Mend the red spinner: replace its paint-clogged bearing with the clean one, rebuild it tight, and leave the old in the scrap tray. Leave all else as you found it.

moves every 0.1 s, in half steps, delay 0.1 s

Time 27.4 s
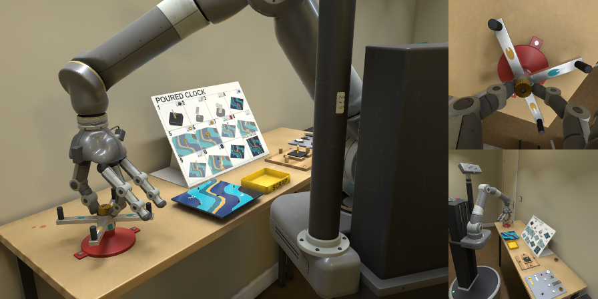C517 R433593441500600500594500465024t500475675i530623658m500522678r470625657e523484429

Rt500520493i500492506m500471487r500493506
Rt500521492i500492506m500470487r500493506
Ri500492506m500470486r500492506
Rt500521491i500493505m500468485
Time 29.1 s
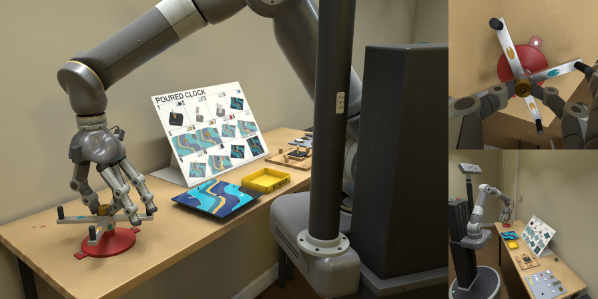C517 R433593441501600500594499465018t500477675i530602672m500518677r470602673e522484429

Ri500518488r500518488
Ri500517487r500517487
Ri500511490
Ri500506495r500507494
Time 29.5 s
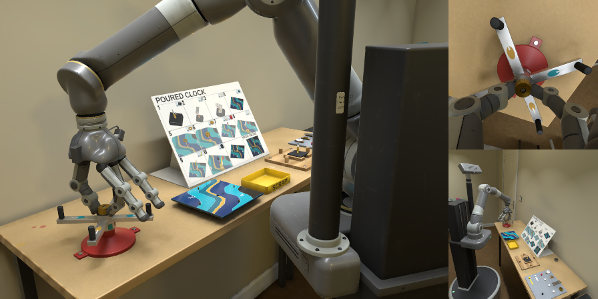C517 R433593441501600500594499465018t500477675i530624657m500518677r470624658e522484429

hold
Rr500501499
hold
hold
R502500500500488504500
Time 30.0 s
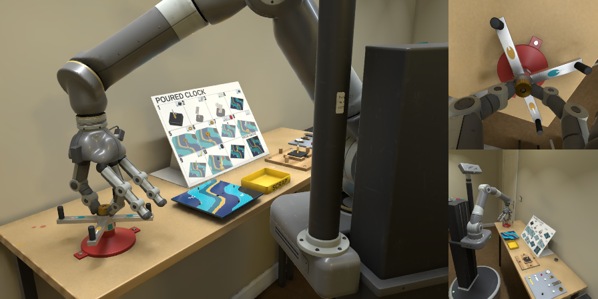C517 R433593441501600500594499465018t500477675i530626655m500518677r470626656e522484429

R502500500500474504500
R500500500502466502500
R500500500502460502500
R500500500502450502500
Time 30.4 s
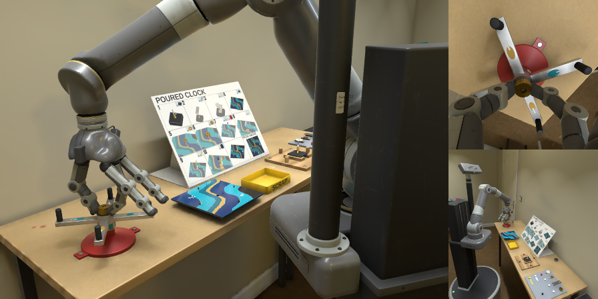C517 R433593441501600500599499485018t500477675i530626655m500519677r470626656e522484431

R502502502500438504500
R500502502500420504500
R500502500500406502500t500528487m500459477
R500502500500400502500m500459477
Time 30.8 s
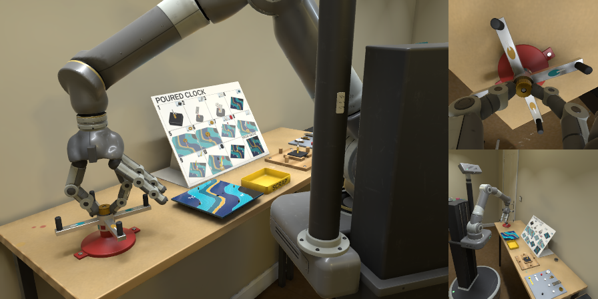C517 R434593441501600500593499537018t500478674i530626655m500519677r470626656e523484434

R498502504500398504500
R500502500498398504500
R498502502498398502500
R496502502498400502500
